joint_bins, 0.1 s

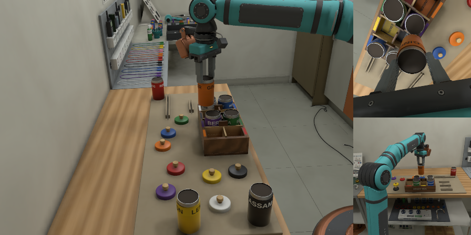R joints 2 7 79 0 94 24, 724 -28 1082, 0 0 -100, 45 89 0, 50. Camera 497 961 1466, 29 -84 -47, -95 -30 -5

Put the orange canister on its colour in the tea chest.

122 125 133 128 127 134 93
